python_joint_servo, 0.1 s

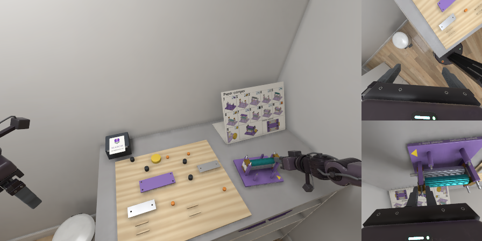R joints 84 97 -129 89 -1 0 -87, 447 -612 107, 70 -12 -71, 17 98 1, 19. L joints 144 46 -139 111 -73 31 98, 453 270 351, 0 0 -100, -71 -70 0, 110. Torso joints 878. Base. Camera 136 -29 739, 73 -25 -64, -32 -95 0
right.servo_j([1.469, 1.692, -2.243, 1.548, -0.011, -0.002, -1.518])
right.gripper.move(0.019)
left.servo_j([2.522, 0.809, -2.426, 1.932, -1.277, 0.535, 1.704])
left.gripper.move(0.110)
torso.move(0.878)
base.move(0.000, 0.000, 0.000)

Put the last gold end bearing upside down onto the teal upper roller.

right.servo_j([1.412, 1.665, -2.229, 1.531, 0.027, -0.003, -1.495])
right.gripper.move(0.010)
left.servo_j([2.518, 0.810, -2.427, 1.934, -1.274, 0.530, 1.706])
torso.move(0.880)
